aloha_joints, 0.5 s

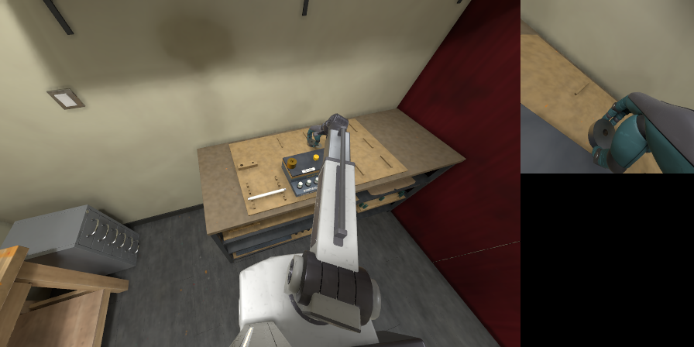R joints 22 89 146 23 -60 -40, 735 -198 979, 0 0 -100, 98 20 0, 42, tips 15 18 122, 24 75 123, 6 75 123, -8 28 64, -17 31 56. Torso joints 686. Base. Camera 28 163 1658, 60 -6 -80, -9 -100 0
[0.386, 1.560, 0.146, 0.398, -1.041, -0.694, 0.45, 0.015, 0.018, 0.122, 0.024, 0.075, 0.123, 0.006, 0.075, 0.123, -0.008, 0.028, 0.064, -0.017, 0.031, 0.056, 0.686, 0.000, 0.000, 0.000]

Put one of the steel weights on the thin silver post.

[0.573, 1.605, 0.163, 0.471, -1.160, -0.861, 0.29, 0.016, 0.036, 0.118, 0.023, 0.067, 0.122, 0.006, 0.064, 0.121, -0.008, 0.028, 0.063, -0.017, 0.031, 0.056, 0.686, 0.000, 0.000, 0.000]
